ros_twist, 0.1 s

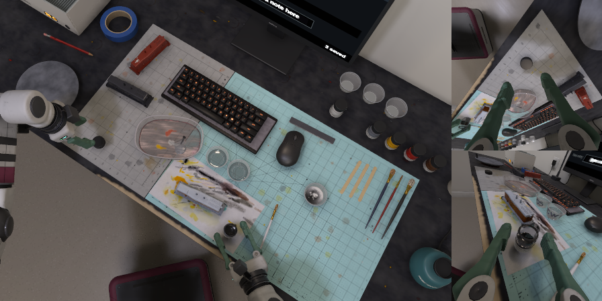R 240 -286 39, 92 20 -34, 21 -98 0, 56. L 560 32 112, 5 -22 -97, 97 23 0, 52. Camera 176 -234 1015, 28 -8 -96, -21 -98 2

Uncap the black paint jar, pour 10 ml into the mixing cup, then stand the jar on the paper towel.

right_twist: {linear: {x: -0.052, y: -0.007, z: 0.095}, angular: {x: 0.00, y: 0.00, z: 0.00}}
right_gripper: {position: 0.056}
left_twist: {linear: {x: 0.000, y: 0.000, z: 0.000}, angular: {x: 0.00, y: 0.00, z: 0.00}}
left_gripper: {position: 0.052}
